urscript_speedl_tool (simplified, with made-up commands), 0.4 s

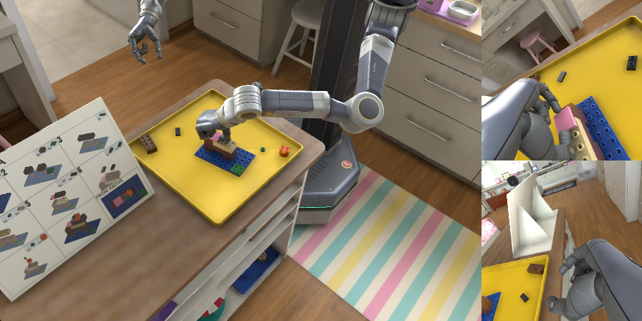R -264 751 1047, 44 57 -69, -84 0 -54, 23, tips 15 20 125, 15 73 125, 7 44 74, -10 41 66, -22 39 59. L -54 847 796, 1 100 2, 86 0 -50, 16, tips 17 -25 106, 17 -68 108, 6 -44 65, -10 -43 57, -21 -41 52. Base. Camera 916, 2 77 64, 100 -3 0

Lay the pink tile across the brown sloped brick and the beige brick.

right: speedl(in_tool([0.000, 0.000, 0.000, 0.00, 0.00, 0.00]), a=5)
right: rq_move(193)
right: set_thumb([0.000, 0.000, 0.000])
right: set_index([0.000, 0.000, 0.000])
right: set_middle([0.000, 0.000, 0.000])
right: set_ring([0.000, 0.000, 0.000])
right: set_little([0.000, 0.000, 0.000])
left: speedl(in_tool([0.000, -0.001, 0.001, 0.00, 0.00, 0.00]), a=5)
left: rq_move(190)
left: set_thumb([-0.003, 0.012, 0.001])
left: set_index([-0.003, -0.015, 0.001])
left: set_middle([0.000, 0.003, 0.013])
left: set_ring([-0.001, 0.005, 0.009])
left: set_little([-0.001, 0.000, 0.003])
set_base([0.000, 0.000, 0.000])
